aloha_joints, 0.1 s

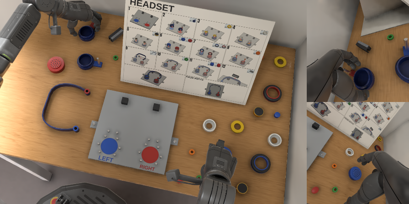R joints 15 26 -4 119 31 -90 2, 444 -248 119, 0 0 -100, 96 28 0, 96, tips 15 -12 123, 24 105 124, 6 106 125, -10 40 66, -21 39 60. L joints 46 25 -9 48 51 -67 -49, 617 350 31, 0 0 -100, -83 56 0, 61, tips 15 -9 124, 24 -84 125, 6 -85 125, -10 -40 66, -22 -39 59. Torso joints 303. Base. Camera 203 -222 1083, 30 20 -93, 58 -81 1
[0.801, 0.438, -0.158, 0.844, 0.895, -1.164, -0.858, 0.63, 0.015, -0.009, 0.124, 0.024, -0.084, 0.125, 0.006, -0.085, 0.125, -0.010, -0.040, 0.066, -0.022, -0.039, 0.059, 0.254, 0.448, -0.066, 2.080, 0.539, -1.563, 0.043, 1.00, 0.015, -0.012, 0.123, 0.024, 0.105, 0.124, 0.006, 0.106, 0.125, -0.010, 0.040, 0.066, -0.021, 0.039, 0.060, 0.303, 0.000, 0.000, 0.000]

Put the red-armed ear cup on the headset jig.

[0.800, 0.432, -0.157, 0.826, 0.896, -1.148, -0.871, 0.64, 0.015, -0.009, 0.124, 0.024, -0.085, 0.125, 0.006, -0.084, 0.125, -0.010, -0.040, 0.066, -0.021, -0.039, 0.060, 0.254, 0.448, -0.066, 2.080, 0.539, -1.563, 0.043, 1.00, 0.015, -0.012, 0.123, 0.024, 0.106, 0.124, 0.005, 0.106, 0.125, -0.010, 0.040, 0.067, -0.021, 0.038, 0.060, 0.303, 0.000, 0.000, 0.000]
